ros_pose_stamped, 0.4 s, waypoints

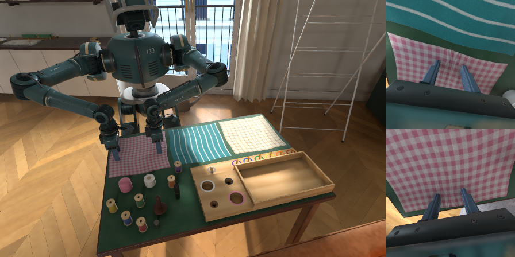R 405 -155 13, 0 0 -100, 100 0 0, 46. L 409 27 13, 0 0 -100, 100 0 0, 47. Base. Camera 1154 31 666, -78 17 -61, 23 97 -3
right_pose: {position: {x: 0.4053, y: -0.1552, z: 0.0131}, orientation: {x: 0.706, y: 0.708, z: -0.001, w: 0.001}}
right_gripper: {position: 0.0463}
left_pose: {position: {x: 0.4088, y: 0.0271, z: 0.0131}, orientation: {x: 0.706, y: 0.708, z: 0.000, w: 0.002}}
left_gripper: {position: 0.0470}
base: {forward: 0.0000, left: 0.0000, turn_left: 0.000}

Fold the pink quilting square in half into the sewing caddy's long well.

right_pose: {position: {x: 0.4048, y: -0.1560, z: 0.0111}, orientation: {x: 0.706, y: 0.708, z: -0.001, w: 0.001}}
right_gripper: {position: 0.0406}
left_pose: {position: {x: 0.4092, y: 0.0271, z: 0.0111}, orientation: {x: 0.705, y: 0.709, z: -0.001, w: 0.002}}
left_gripper: {position: 0.0411}
base: {forward: 0.0000, left: -0.0001, turn_left: 0.000}
